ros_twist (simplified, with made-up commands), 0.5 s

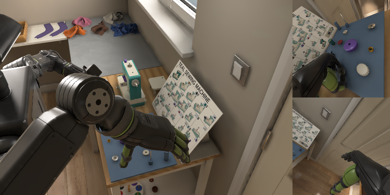R 360 -335 511, 0 0 -100, 100 0 0, 96, tips 15 -12 123, 21 106 124, 4 106 125, -13 107 122, -28 104 102. L 388 255 13, 0 0 -100, -71 70 0, 13, tips 17 -27 107, 17 -65 109, 6 -44 75, -10 -40 66, -21 -39 59. Base. Camera 261 -632 930, 22 73 -64, 96 -30 -1

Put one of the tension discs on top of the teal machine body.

right_twist: {linear: {x: 0.000, y: 0.000, z: 0.000}, angular: {x: 0.00, y: 0.00, z: 0.00}}
right_gripper: {position: 0.096}
right_thumb: {thumb_x: 0.000, thumb_y: 0.000, thumb_z: 0.000}
right_index: {index_x: 0.000, index_y: 0.000, index_z: 0.000}
right_middle: {middle_x: 0.000, middle_y: 0.000, middle_z: 0.000}
right_ring: {ring_x: 0.000, ring_y: 0.000, ring_z: 0.000}
right_little: {little_x: 0.000, little_y: 0.000, little_z: 0.000}
left_twist: {linear: {x: 0.000, y: 0.000, z: 0.000}, angular: {x: 0.00, y: 0.00, z: 0.00}}
left_gripper: {position: 0.000}
left_thumb: {thumb_x: 0.002, thumb_y: -0.019, thumb_z: -0.010}
left_index: {index_x: 0.004, index_y: 0.026, index_z: -0.013}
left_middle: {middle_x: 0.000, middle_y: 0.000, middle_z: -0.010}
left_ring: {ring_x: 0.000, ring_y: 0.000, ring_z: -0.009}
left_little: {little_x: 0.002, little_y: -0.001, little_z: -0.009}
cmd_vel: {linear: {x: 0.000, y: 0.000}, angular: {z: 0.000}}
